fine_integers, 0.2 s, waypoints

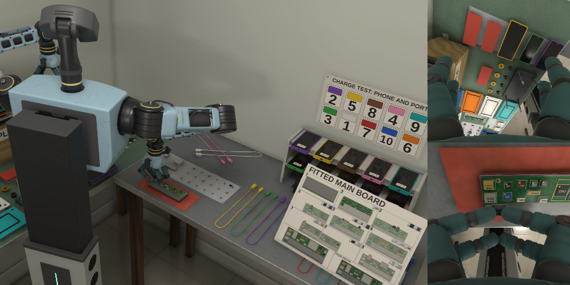R 310 -155 884, -8 2 -100, -35 -94 1, 5, tips 19 -10 110, 19 11 109, -19 8 109, -19 -8 109. L 418 320 1177, 0 0 -100, 0 -100 0, 112, tips 19 66 131, 19 -66 131, -19 -66 131, -19 66 131. Base. Camera -1015 -670 1982, 83 18 -53, 25 -96 7
30998,-15540,88409,-30810,5530,1280,485,1852,-1031,10965,1857,1075,10928,-1857,759,10855,-1857,-790,10861,41825,32024,117696,31404,6,-42,11170,1858,6610,13104,1857,-6609,13104,-1857,-6608,13104,-1857,6613,13102,0,0,0

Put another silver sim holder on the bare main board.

29958,-14023,88279,-30755,5507,1332,223,1851,-922,10920,1857,907,10831,-1857,749,10834,-1857,-819,10831,41823,32011,117692,31404,7,-48,11170,1858,6610,13104,1857,-6609,13104,-1857,-6608,13104,-1857,6613,13102,2,14,1
